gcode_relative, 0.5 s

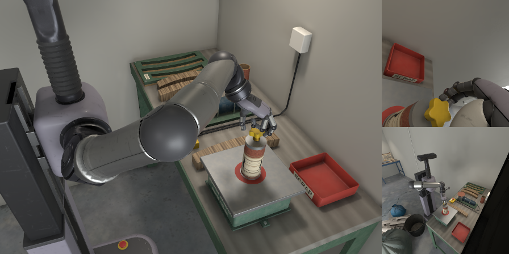R 490 -145 275, 0 0 -100, 80 -60 0, 45, tips 13 11 104, 20 69 106, 6 69 105, -8 34 55. Base. Camera 139 -687 803, 23 73 -64, 95 -31 0

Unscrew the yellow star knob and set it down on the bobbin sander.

G91 G1 X6.4 Y-4.1 Z-1.3 A0.0 B0.0 C0.0 S37.8
M100 (thumb) 0.1 8.1 0.0
M100 (index) -0.7 1.3 0.0
M100 (middle) -1.3 1.5 0.0
